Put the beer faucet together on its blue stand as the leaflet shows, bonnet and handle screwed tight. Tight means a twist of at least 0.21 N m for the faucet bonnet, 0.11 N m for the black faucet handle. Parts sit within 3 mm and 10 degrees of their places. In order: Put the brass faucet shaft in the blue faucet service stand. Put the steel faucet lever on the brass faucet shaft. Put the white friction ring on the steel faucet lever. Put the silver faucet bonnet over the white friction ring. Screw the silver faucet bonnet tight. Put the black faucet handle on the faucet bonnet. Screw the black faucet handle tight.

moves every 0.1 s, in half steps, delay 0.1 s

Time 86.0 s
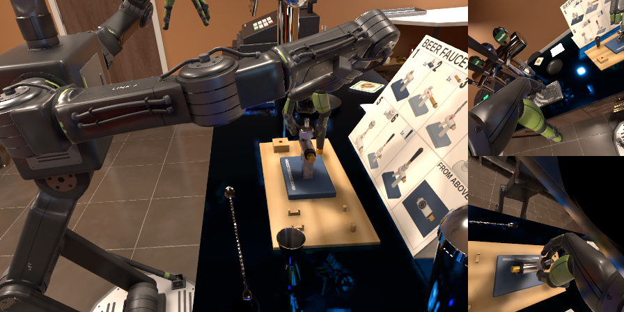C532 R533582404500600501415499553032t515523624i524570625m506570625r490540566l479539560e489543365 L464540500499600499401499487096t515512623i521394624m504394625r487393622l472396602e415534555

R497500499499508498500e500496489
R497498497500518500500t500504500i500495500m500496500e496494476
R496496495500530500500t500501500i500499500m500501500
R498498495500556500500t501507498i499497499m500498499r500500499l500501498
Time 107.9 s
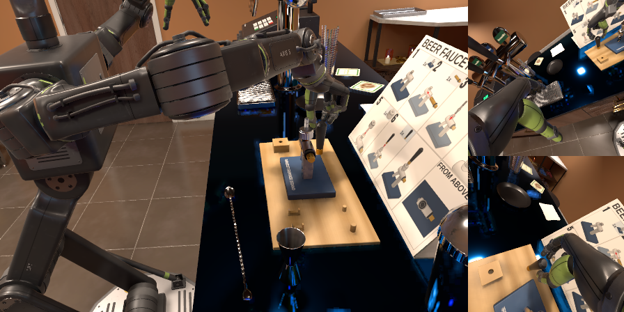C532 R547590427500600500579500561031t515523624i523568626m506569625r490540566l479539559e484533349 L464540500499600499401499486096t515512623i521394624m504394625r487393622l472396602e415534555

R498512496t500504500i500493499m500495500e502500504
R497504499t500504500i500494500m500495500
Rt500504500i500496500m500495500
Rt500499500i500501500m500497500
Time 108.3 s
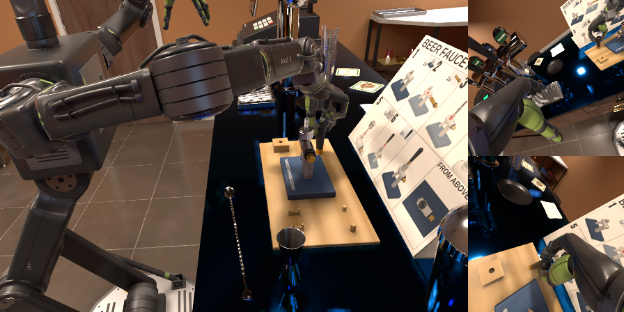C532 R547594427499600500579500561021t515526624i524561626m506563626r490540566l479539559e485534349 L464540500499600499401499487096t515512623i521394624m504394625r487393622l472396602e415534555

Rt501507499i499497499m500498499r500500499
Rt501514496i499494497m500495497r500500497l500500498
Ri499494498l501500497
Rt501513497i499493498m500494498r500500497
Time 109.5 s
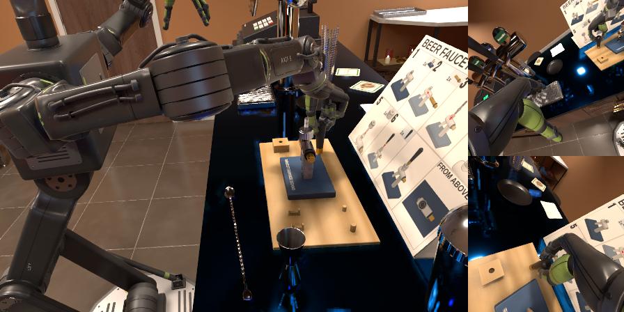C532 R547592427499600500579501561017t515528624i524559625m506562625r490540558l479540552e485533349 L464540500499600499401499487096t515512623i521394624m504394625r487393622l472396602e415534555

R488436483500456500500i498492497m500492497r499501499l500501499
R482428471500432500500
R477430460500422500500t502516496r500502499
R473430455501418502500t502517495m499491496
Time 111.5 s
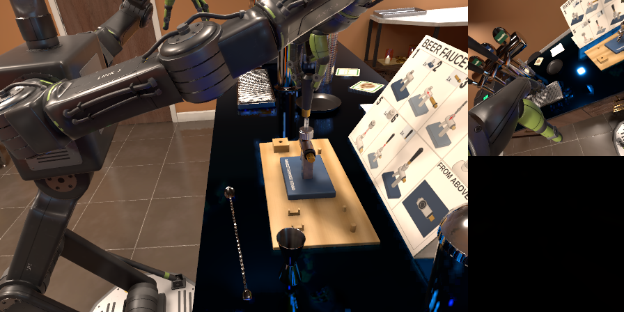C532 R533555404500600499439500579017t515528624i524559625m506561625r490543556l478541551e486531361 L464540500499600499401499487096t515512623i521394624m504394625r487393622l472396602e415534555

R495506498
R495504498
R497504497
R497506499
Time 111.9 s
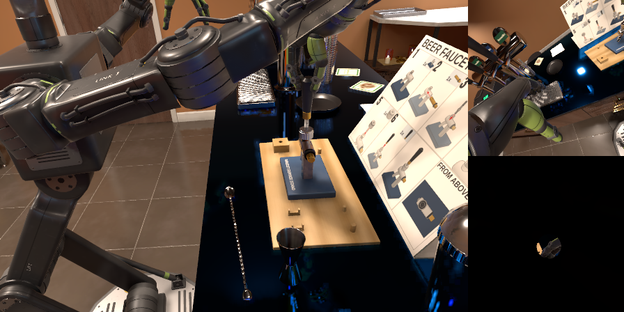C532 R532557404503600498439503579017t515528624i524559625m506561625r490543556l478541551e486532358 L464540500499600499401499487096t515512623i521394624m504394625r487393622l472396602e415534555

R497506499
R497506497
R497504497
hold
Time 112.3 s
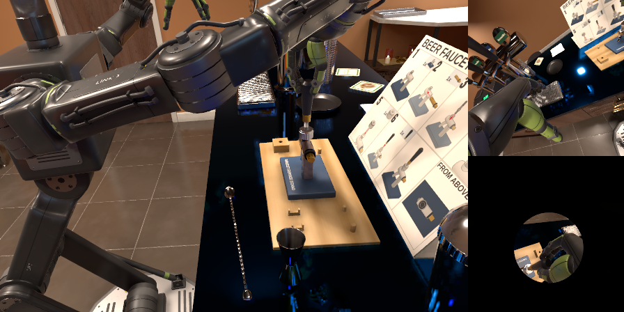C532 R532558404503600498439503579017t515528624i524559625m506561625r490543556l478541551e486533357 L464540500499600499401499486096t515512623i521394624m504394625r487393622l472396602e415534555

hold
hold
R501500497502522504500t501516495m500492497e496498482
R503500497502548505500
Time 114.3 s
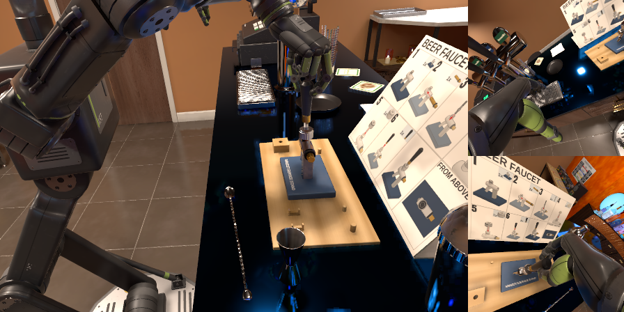C532 R533559404500600501574501433017t514528624i524559625m507562625r490543556l478541551e472506353 L464540500499600499401499486096t515512623i521394624m504394625r487393622l472396602e415534555

R497500497498608501500e520516603
R497500497500596500500
R498502496498586501500e516534579
R498502495498562501500e506520563
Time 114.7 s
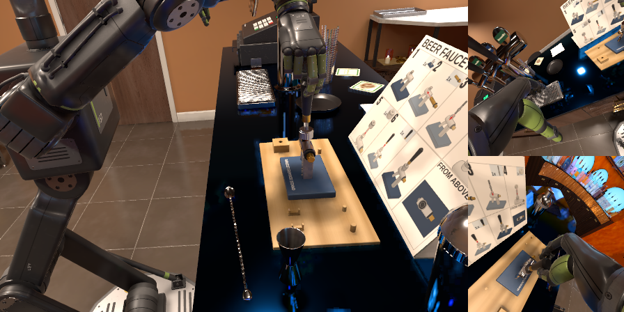C532 R534559404500600500508500400017t515528624i524559625m506562625r490543556l478541551e476508374 L464540500499600499401499486096t515512623i521394624m504394625r487393622l472396602e415534555

R495500498500528500500
hold
hold
hold
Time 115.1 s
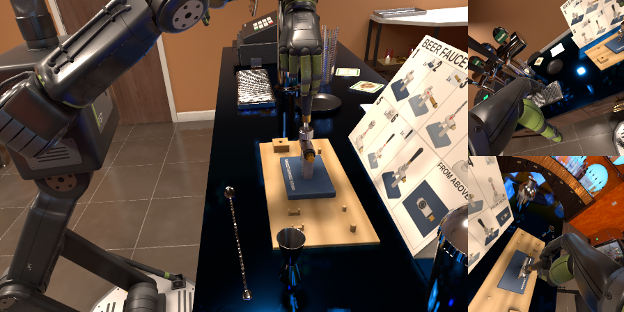C532 R533559404500600500488500401017t516528624i524559625m506562625r490543556l478541551e477510381 L464540500499600499401499487096t515512623i521394624m504394625r487393622l472396602e415534555

R499502498500480500500t501508498i499496498m500496498
R499502498500458500500t500501500i500499500m500499500
R497502499500428500500t499498500i500502500m500502500
R497502499500404500500t499496500i500504500m500504500e472462429
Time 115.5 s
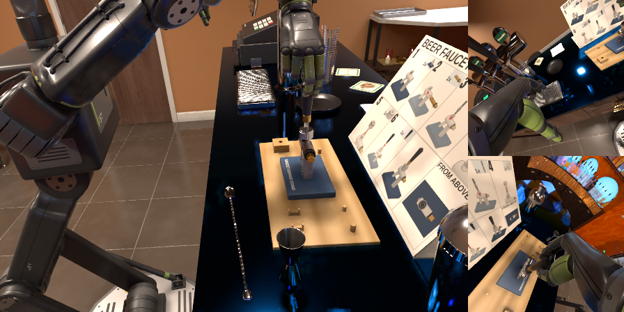C532 R534559404500600500509500400019t516527624i525560626m507562625r490543556l478541551e476508378 L464540500499600499401499487096t515512623i521394624m504394625r487393622l472396602e415534555

R495498498500394500500t499495500i500510500m500507500r500499502l500499501
R495496498500392500500i500509500m500506500r500498504l500499503
R497496499500394500500t500501500i499505500r500499503l500499503e479498400
R497498499500394500500t500502500m500501500r500499506l501499506
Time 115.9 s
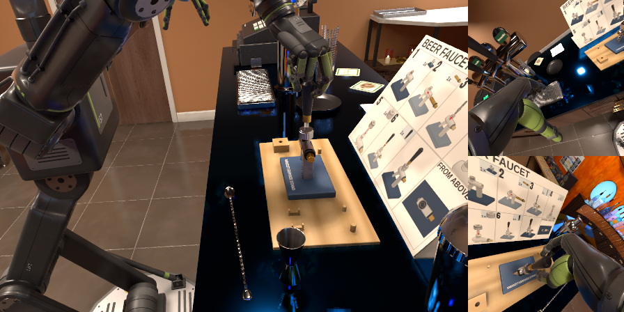C532 R533560404500600499577500437032t515522624i524569625m507569625r490541559l478540553e471502360 L464540500499600499401499487096t515512623i521394624m504394625r487393622l472396602e415534555

R497498499503394501500l501499504e483530398
R498498496503394501500r500499505l500500503
R498498496502396499500l500500502
R498498496502402499500e502556436
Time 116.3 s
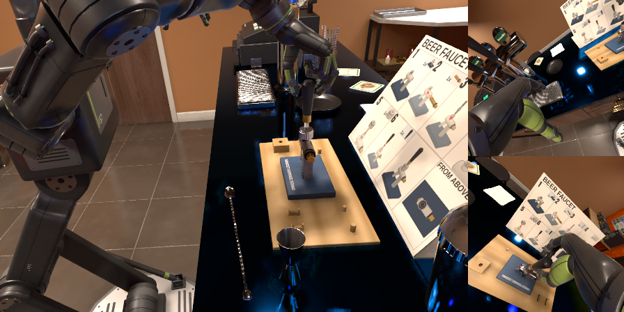C532 R533559405499600499599501512030t515524624i524569625m507569625r490540564l478540558e467508338 L464540500499600499401499486096t515512623i521394624m504394625r487393622l472396602e415535555

R498498496502406499500r500500501e513566455
R498498496500406500500l500500501e528588470
R500500496501404502500e542602492
R500500496501402502500e548586518
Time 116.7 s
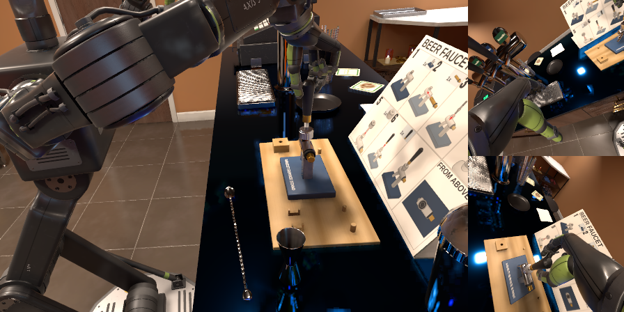C532 R533559405500600499567501574030t515524624i524569625m507569625r490540566l478539559e470523328 L464540499499600499401499486096t515512623i521394624m504394625r487393622l472396602e415535555

R498502495501398502500
R497500497500394500500
R496498500502412499500
R496498502502454499500
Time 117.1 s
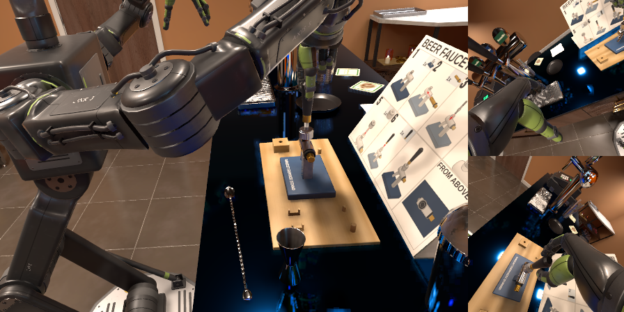C532 R533560404500600500498500600030t515524624i524569625m507569625r490540566l478539560e480536336 L464540499499600499401499487096t515512623i521394624m504394625r487393622l472396602e415534555

hold
hold
hold
hold
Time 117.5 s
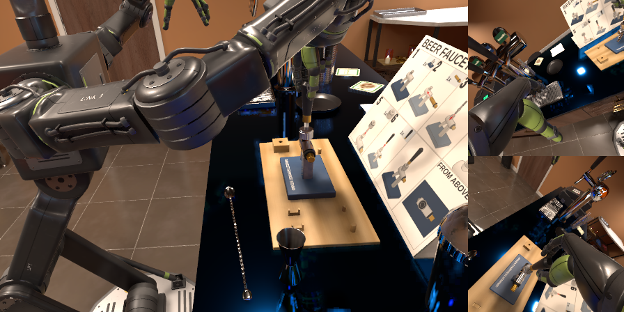C532 R533559404500600500486500599030t515524624i524569625m507569625r490540566l478539560e482537340 L464540500499600499401499487096t515512623i521394624m504394625r487393622l472396602e415534555

R500498500498506501500t500504500i500495500m500495500
R498498501498514501500t500505500
R497498499500524500500i500495500m500495500
R497498497500536500500t500504500i500496500m500496500e485492472
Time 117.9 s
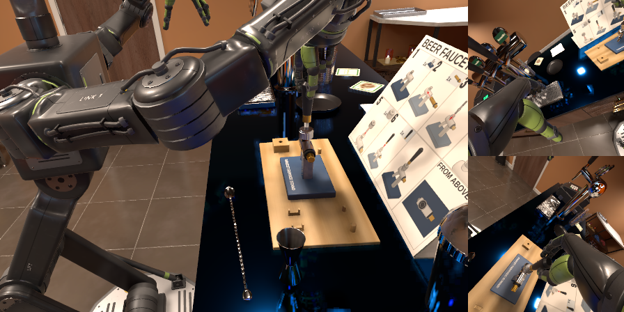C532 R533559405499600500493500600022t515528624i524565625m507565625r490540566l478539560e482537340 L464540500499600499401499486096t515512623i521394624m504394625r487393622l472396602e415534555

R498498496500566500500t500502499i500499499m500498499
R499498498499592498500t500507498i500497499m500497498r500500499l501500499
R497498499501600497500t501512496i499495498m499495497r500500497l501500497e465470457
R496498502502598499500t502514496m499494497
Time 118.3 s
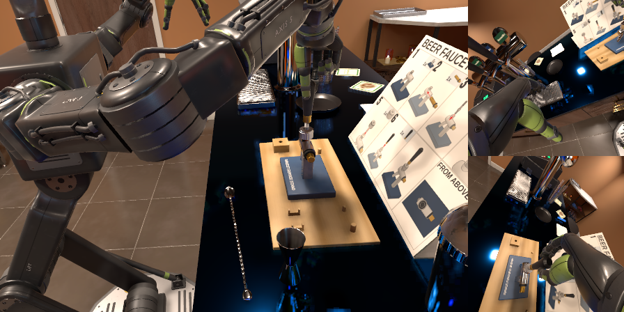C532 R533560404499600499545501589019t515529624i524563625m507564625r490540565l479539559e476534331 L464540499499600499401499487096t515512623i521394624m504394625r487393622l472396602e415534555

R498498501502598499500i499495499m499493498r500500497l501500497
R498498501502600499500t502512497m500493498r500500497l500500498
R498496501500600500500i499494498l500500498e501448537
R498496501500604500500i499494498r500500497l500500498
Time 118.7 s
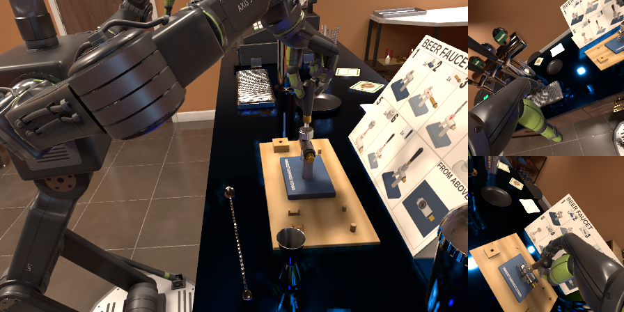C532 R533560404500600500593500536017t515531624i524562625m506564625r491540561l479539555e472526328 L464540499499600499401499486096t515512623i521394624m504394625r487393622l472396602e415534555

R498496501500608500500
R498498501500606500500r499500497l500501498e522460587
R499498498498606501500
R499496498498608501500e520474603
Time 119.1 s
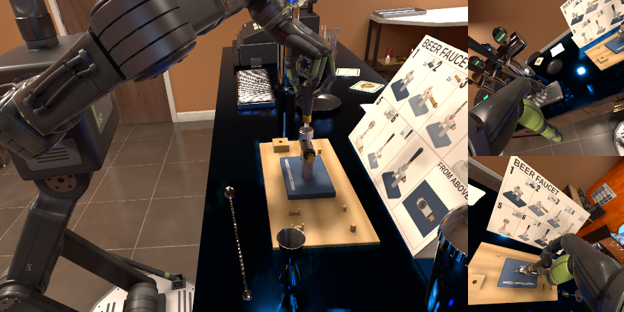C532 R533560404500600500591500459017t515530624i523562625m506564625r490540558l479540553e475516343 L464540500499600499401499487096t515512623i521394624m504394625r487393622l472396602e415534555

R497498499499608503500r500501499l500501498e507466613
R497498499500610500500e503474615
R497496497500602500500
R497498497500590500500r500502499e511514587
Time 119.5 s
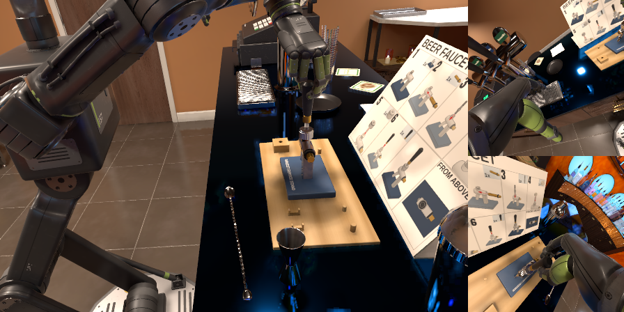C532 R534560404500600500533500406017t515530624i523562625m506564625r490541557l478541551e477510365 L464540500499600499401499487096t515512623i521394624m504394625r487393622l472396602e415534555

R496500495498578501500e496504589
R497496497500548500500e491496563
hold
hold
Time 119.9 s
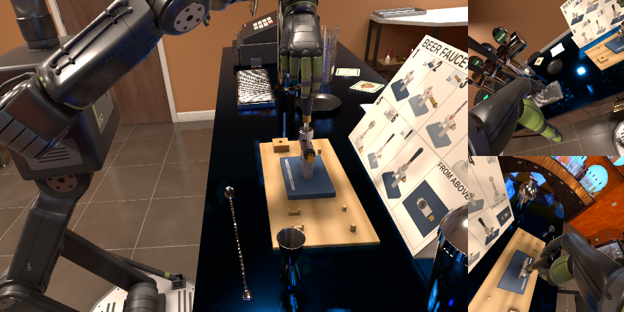C532 R534560404500600500487500401018t515530624i523562625m506564625r490542556l478541551e477511381 L464540500499600499401499487096t515512623i521394624m504394625r487393622l472396602e415534555

hold
hold
hold
hold
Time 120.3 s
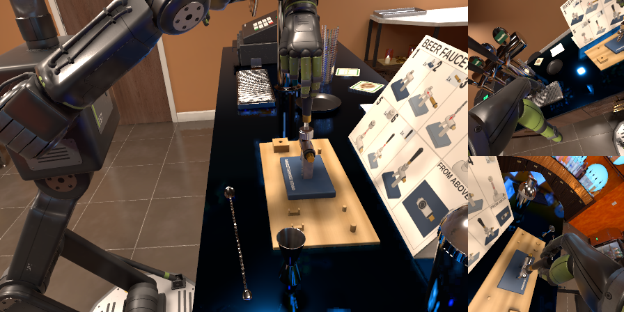C532 R534560404500600500488500401017t515530624i523562625m506563625r490542556l478541551e477511381 L464540500499600499401499487096t515512623i521394624m504394625r487393622l472396602e415534555

hold
R497496499500480500500t502508498i499497499m500496498
R497496499500458500500t500502500i500499500m500499500
R497496497500430500500t500498500i500501500m500502500
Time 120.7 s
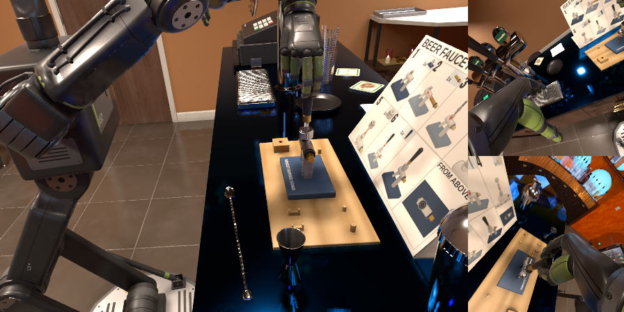C532 R534560405500600500498500400018t516530624i523562625m506564625r490542556l478541551e477510380 L464540500499600499401499486096t515512623i521394624m504394625r487393622l472396602e415534555

R497496497500406500500t499497500i500503500m500504500e473460426
R497496497502394499500t499497500i500504500
R497496497502392499500i500503500
R497498499502392499500i500502500m500502500r500500503l500500502e476498399
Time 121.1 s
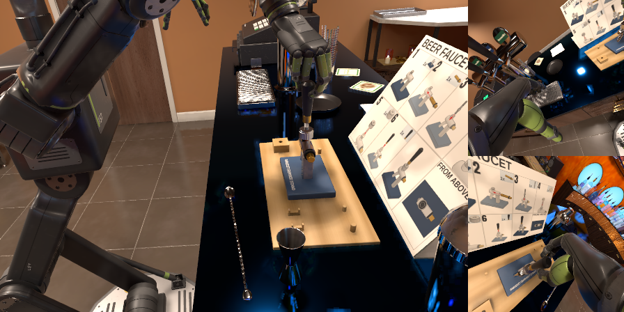C532 R533559404500600500563500422025t515527624i523566625m506567625r490542556l478541551e472502365 L464540500499600499401499487096t515512623i521394624m504394625r487393622l472396602e415534555

R497498499500394500500t500499500i500502500r500499504l500499503
R497500499500394500500r500497504l501498506
R499500498502392499500r500498505l500499504e490546404
R498498496503396501500r500499505l500500503
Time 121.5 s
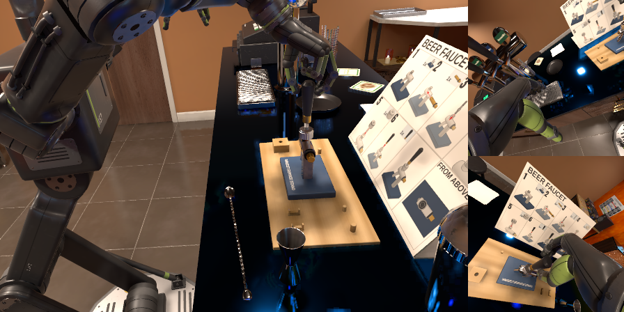C532 R533559405500600499600500492028t514526624i523568625m506569625r490540560l479540555e468505343 L464540500499600499401499487096t515512623i521394624m504394625r487393622l472396602e415534555

R498498495501402502500l500500502
R498500496500404500500r500500502
R499500498502408499500r500500502l500500502e529586472
R501498497503406501500e542602492
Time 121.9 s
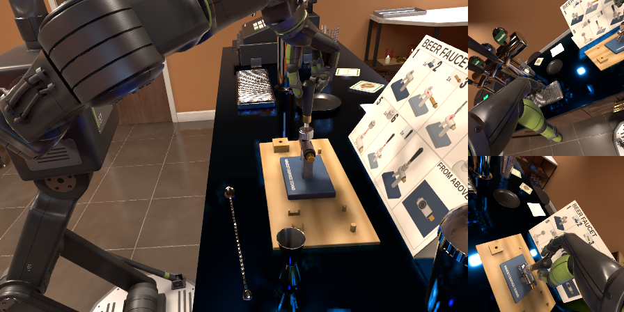C532 R533559405500600499579501561028t514525624i524568625m506569625r490540565l478540558e468517329 L464540499499600499401499487096t515512623i521394624m504394625r487393622l472396602e415534555

R499502494501402502500l501500501e548588518
R498502495500398500500l501499501
R497500497500394500500
R496498500500412500500
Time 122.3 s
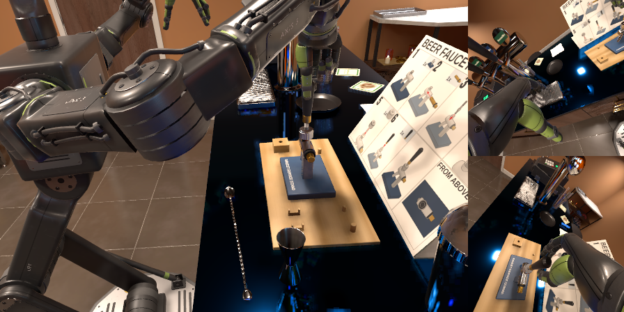C532 R533559404500600500517500599028t514525624i524568625m506569625r490540566l479539560e477535332 L464540499499600499401499487096t515512623i521394624m504394625r487393622l472396602e415534555

R496498502500454500500
R496498500500486500500
R497498497
hold
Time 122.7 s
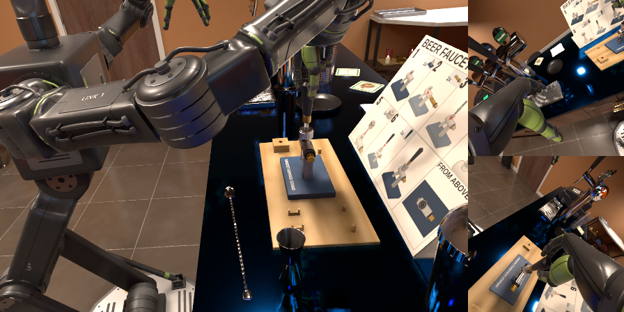C532 R533559405500600500486500599028t514525624i524568625m506569625r490540566l479539560e482537341 L464540500499600499401499487096t515512623i521394624m504394625r487393622l472396602e415534555

hold
R497498499500506500500t501504500i500496500m500495500
R497498499500514500500
R499498498500524500500t500504500i500496500m500495500
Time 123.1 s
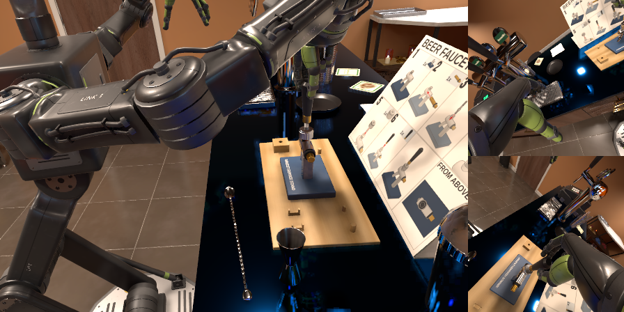C532 R533559404500600500489500599024t515527624i524566625m506566625r490540566l479539560e482537340 L464540500499600499401499486096t515512623i521394624m504394625r487393622l472396602e415534555

R498498496500538500500t500504500i500496500m500496500
R498498496497566499500t500503499i500499500m500498499r500500499e473484455
R497498499497592499500t501508498i500498499m500497498r500500498l500500498
R496498500502600499500t502513496i499496498m500494497r500500497l501500497
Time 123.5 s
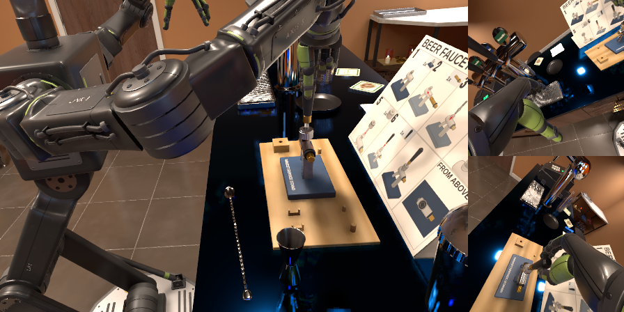C532 R533559404499600499528502596020t515529624i524563625m506564625r490540566l479539560e478535334 L464540499499600499401499487096t515512623i521394624m504394625r487393622l472396602e415534555

R496498500502598499500r500500497e471464476
R498498501502596499500t502512497i499494499m499492498r500500497l501500497
R501498502502598499500r500500497
R499498503500602500500r500500497l500500498
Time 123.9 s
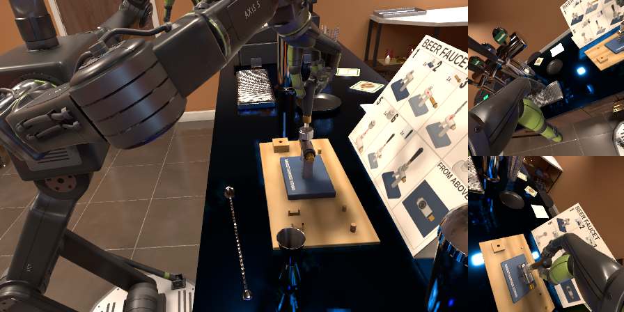C532 R533560404499600500585500553018t515531624i523563625m506564625r490540562l479539556e472528327 L464540499499600499401499486096t515512623i521394624m504394625r487393622l472396602e415534555

R498498501500604500500m500493497r500500497l500500498e510446557
R498498501500608500500
R499498498500608500500t501513496r500501497l500501498
R499498498498608501500e524468597
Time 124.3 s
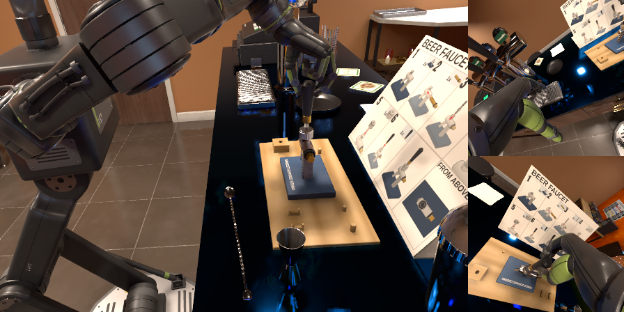C532 R533560404500600501597500477018t515530624i523562625m506563625r491539559l479539554e474518338 L464540500499600499401499487096t515512623i521394624m504394625r487393622l472396602e415534555

R497498499498608501500
R496498500499608503500i499495498r499501499l500501499e507466613
R497500497499608503500e494460619
R497496497500602500500e501484609
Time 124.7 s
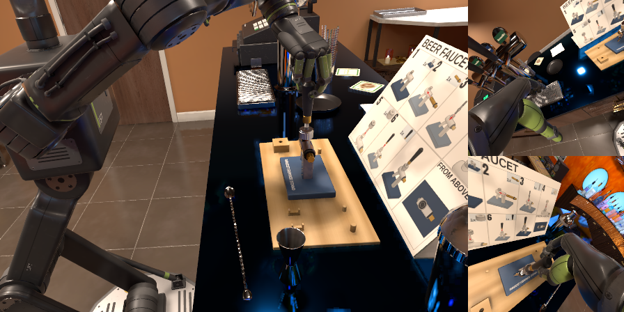C532 R534560404500600500552500414017t515530624i523562625m506564625r490541557l479541552e477511359 L464540500499600499401499486096t515512623i521394624m504394625r487393622l472396602e415534555

R497496497500592500500r500501499l500501499
R498500495500578500500e507516583
R498498496500546500500
R497496499500516500500t502512497r500502499
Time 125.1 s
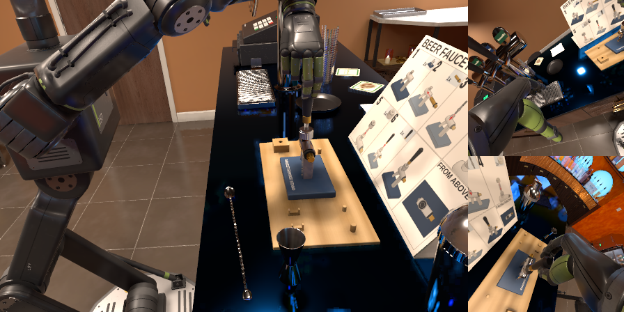C532 R534560404500600500490500400017t515531624i523562625m506564625r490542556l478542551e478511379 L464540500499600499401499487096t515512623i521394624m504394625r487393622l472396602e415534555

Rt502510498i500496499m500494498
Rt502508498i500497499m500495498
hold
hold
Rt501508498
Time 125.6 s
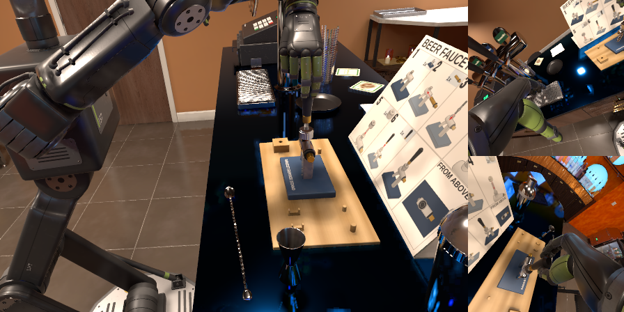C532 R534560404500600500488500401018t515530624i524563625m506564625r490543555l478542551e478511381 L464540500499600499401499487096t515512623i521394624m504394625r487393622l472396602e415534555

hold
R497496497500492500500t500505499i499498500m500497499
R497496497500474500500t500501500i500499500m500499500e489480485
R497496497500448500500t500498500i500502500m500502500
R497496497500418500500t500496500i500504500m500504500
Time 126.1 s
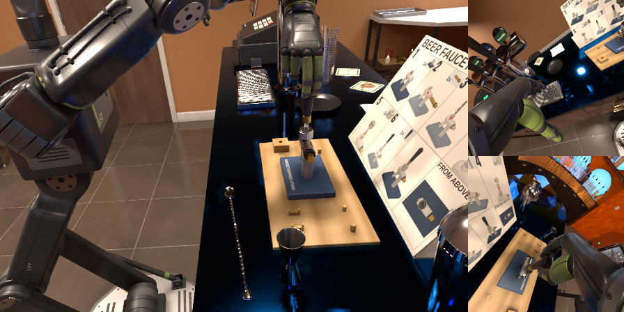C532 R534560404500600500496500400019t515529624i524563625m506564625r490543555l478542551e477509380 L464540500499600499401499487096t515512623i521394624m504394625r487393622l472396602e415534555

R497498497502400499500e472464418
R497498497502394499500m500503500r500499501l500500501
R497498499500394500500i500501500r500498504l500498504
R497498499500394500500t500499500i500501500l500499503e479504400
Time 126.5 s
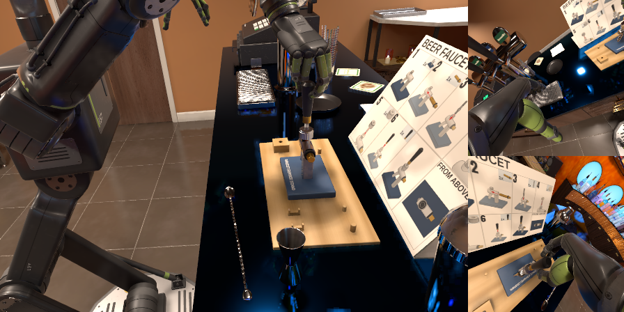C532 R533560404500600500561500421027t515526624i524567625m506568625r490543556l478542551e471502363 L464540500499600499401499487096t515512623i521394624m504394625r487393622l472396602e415534555

R497498499502392499500i500501500r500498506l501498505
R497498499502394499500i500501500r500500504l500500503
R497500497500396500500i500501500r500500504l500500503e491548412
R498500495501398502500r500500502l500500502
